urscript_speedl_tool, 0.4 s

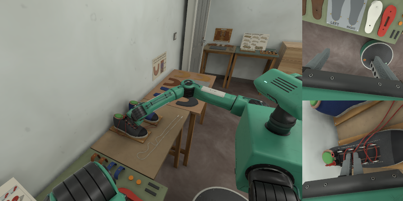R -151 702 827, -34 75 56, 70 60 -38, 5. L -103 450 117, 0 100 0, 41 0 91, 110. Base. Camera 817, -1 54 84, 100 2 0

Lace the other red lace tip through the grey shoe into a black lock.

speedl(in_tool([-0.011, 0.001, -0.002, 0.00, 0.00, 0.00]), a=5) # right
rq_move(255) # right
speedl(in_tool([0.000, 0.000, 0.000, 0.00, 0.00, 0.00]), a=5) # left
rq_move(0) # left
set_base([0.000, 0.000, 0.000])
